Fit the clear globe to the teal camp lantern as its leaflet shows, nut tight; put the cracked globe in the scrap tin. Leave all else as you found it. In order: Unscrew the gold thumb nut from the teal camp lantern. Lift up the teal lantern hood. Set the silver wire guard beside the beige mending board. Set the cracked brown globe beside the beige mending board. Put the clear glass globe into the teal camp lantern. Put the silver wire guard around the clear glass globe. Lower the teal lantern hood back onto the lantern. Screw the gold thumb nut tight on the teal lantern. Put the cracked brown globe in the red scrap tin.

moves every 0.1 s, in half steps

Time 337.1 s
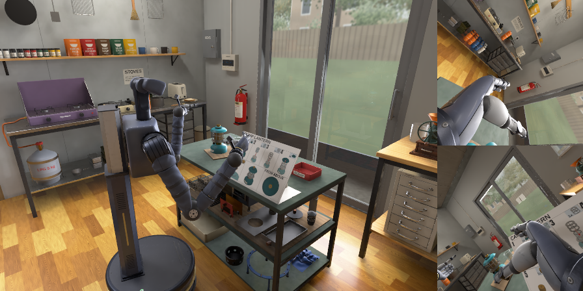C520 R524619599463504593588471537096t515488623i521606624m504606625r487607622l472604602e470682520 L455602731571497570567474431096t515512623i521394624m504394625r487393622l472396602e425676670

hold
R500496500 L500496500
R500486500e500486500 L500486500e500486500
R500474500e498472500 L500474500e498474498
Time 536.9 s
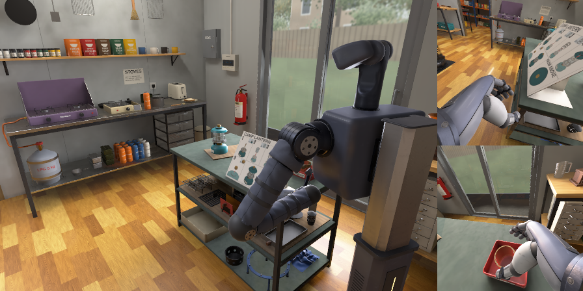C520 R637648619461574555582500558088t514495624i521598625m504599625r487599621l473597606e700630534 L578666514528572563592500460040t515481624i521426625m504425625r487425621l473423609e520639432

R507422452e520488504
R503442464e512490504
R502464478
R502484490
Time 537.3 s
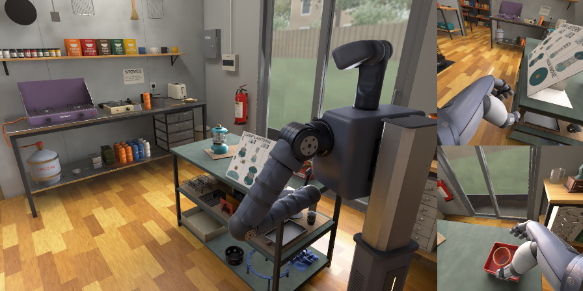C520 R638637612461574555581500558088t514495624i521598625m504599625r487599621l473597606e703628535 L578666514528572563592500460040t515481624i521426625m504425625r487425621l473423609e520639432

R500496498
hold
hold
hold
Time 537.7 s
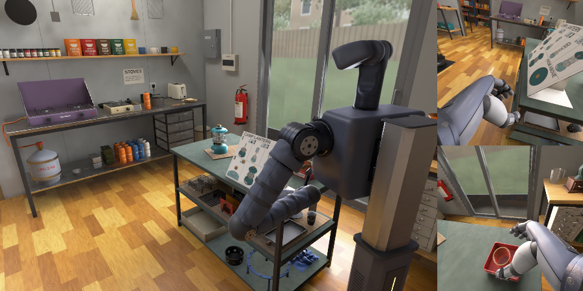C520 R638637612461574555581500558088t514495624i521598625m504599625r487599621l473597606e703628535 L578666514528572563592500460040t515481624i521426625m504425625r487425621l473423609e520639432

hold
hold
hold
hold
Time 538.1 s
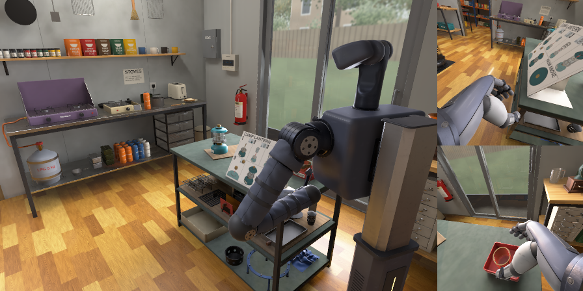C520 R638637612461574555581500558088t514495624i521598625m504599625r487599621l473597606e703628535 L578666514528572563592500460040t515481624i521426625m504425625r487425621l473423609e520639432

hold
hold
hold
hold
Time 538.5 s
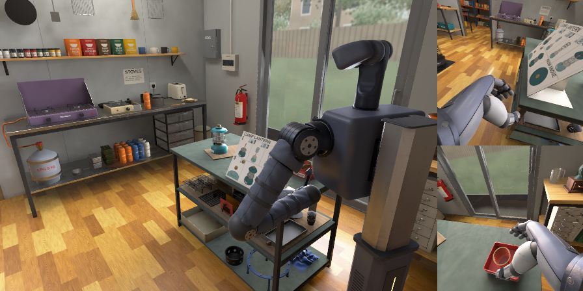C520 R638637612461574555581500558088t514495624i521598625m504599625r487599621l473597606e703628535 L578666514528572563592500460040t515481624i521426625m504425625r487425621l473423609e520639432

done
